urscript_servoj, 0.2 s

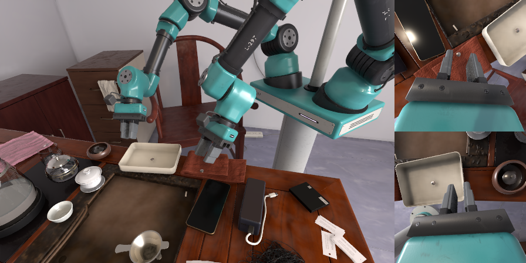R joints 1 60 83 -133 -21 -103, 811 -64 832, 37 54 -76, 82 -57 0, 16. L joints -10 47 107 69 -30 118, 637 149 825, 60 10 -79, 17 -99 0, 30. Camera 847 534 1204, -36 -75 -56, -88 46 -5
servoj([0.0255, 1.0528, 1.4543, -2.3214, -0.3595, -1.7985]) # right
rq_move(211) # right
servoj([-0.1749, 0.8286, 1.8752, 1.1977, -0.5231, 2.0528]) # left
rq_move(173) # left

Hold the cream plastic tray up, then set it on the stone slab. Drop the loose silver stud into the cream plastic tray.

servoj([0.0249, 1.0515, 1.4570, -2.3182, -0.3575, -1.7998]) # right
servoj([-0.1751, 0.8281, 1.8746, 1.2051, -0.5229, 2.0415]) # left
